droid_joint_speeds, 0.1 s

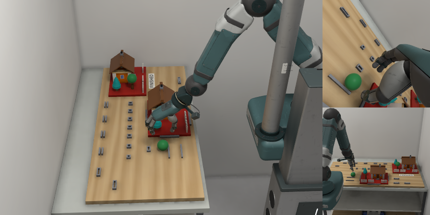R joints -79 34 124 -16 -17, 154 496 109, 18 0 -98, -3 100 0, 56, tips 15 12 124, 23 83 126, 7 82 125. Torso joints 687. Base. Camera -1079 539 1118, 81 -3 -59, -4 -100 -1

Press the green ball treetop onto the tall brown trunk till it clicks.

[-0.02, 0.03, 0.04, -0.08, -0.01, 0.41, 0.000, 0.000, 0.000, 0.000, 0.000, 0.000, 0.000, 0.000, 0.000, 0.000, 0.000, 0.000, 0.00]
